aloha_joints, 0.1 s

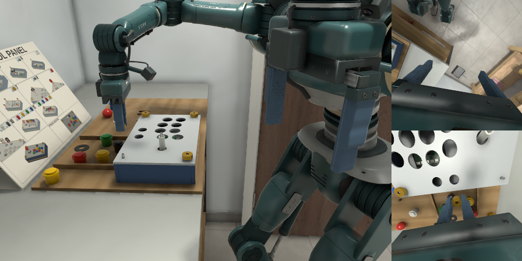R joints 99 37 -105 91 -83 81 -111, 503 -179 101, 0 0 -100, 29 96 0, 21. L joints 106 71 -78 123 -70 109 -123, 335 290 256, 0 0 -100, 0 100 0, 110. Torso joints 406. Base. Camera 546 537 401, -29 -86 -42, -95 32 -1
[1.857, 1.231, -1.368, 2.154, -1.215, 1.905, -2.148, 1.00, 1.727, 0.652, -1.830, 1.594, -1.453, 1.407, -1.932, 0.19, 0.406, 0.000, 0.000, 0.000]

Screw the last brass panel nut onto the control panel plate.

[1.857, 1.232, -1.368, 2.154, -1.215, 1.904, -2.149, 1.00, 1.708, 0.551, -1.797, 1.548, -1.454, 1.421, -2.209, 0.00, 0.406, 0.000, 0.000, 0.000]
